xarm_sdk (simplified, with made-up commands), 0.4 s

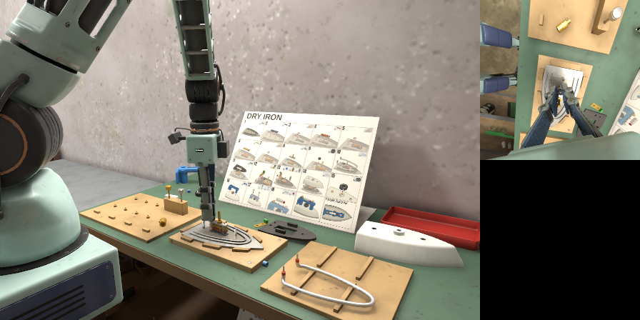R 413 43 912, 0 0 -100, 88 48 0, 11. Base. Camera -108 -480 1204, 75 62 -23, 63 -78 -2
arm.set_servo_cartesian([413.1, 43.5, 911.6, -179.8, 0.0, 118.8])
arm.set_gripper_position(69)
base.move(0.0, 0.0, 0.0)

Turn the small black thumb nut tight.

arm.set_servo_cartesian([420.6, 44.4, 911.5, -180.1, 0.3, 66.1])
arm.set_gripper_position(45)
